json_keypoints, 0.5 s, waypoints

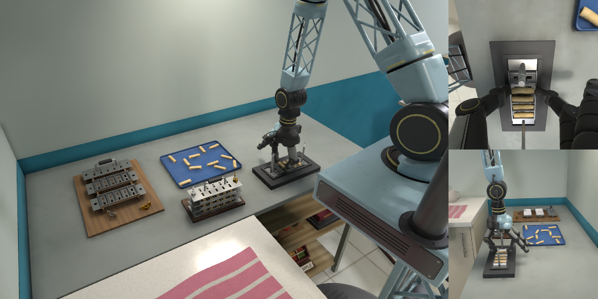R 498 -12 876, 0 -1 -100, 99 -16 0, 46, tips 0 -36 176, 30 121 160, 0 33 178, -30 119 162. Base. Camera -162 745 1590, 67 -49 -56, -58 -82 1
{"arm": {"points": [498.7, -11.4, 996.2, 465.8, -7.0, 876.3, 530.6, -17.6, 876.1], "thumb": [0.0, -35.9, 176.1], "index": [30.3, 121.1, 160.3], "middle": [0.0, 33.1, 177.9], "ring": [-30.3, 119.0, 161.8]}, "base": [0.0, 0.0, 0.000]}

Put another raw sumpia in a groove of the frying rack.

{"arm": {"points": [498.8, -11.3, 996.3, 464.7, -6.8, 876.4, 532.0, -17.7, 876.2], "thumb": [0.0, -36.9, 176.1], "index": [30.3, 121.4, 160.1], "middle": [0.0, 33.6, 178.4], "ring": [-30.3, 119.4, 161.6]}}
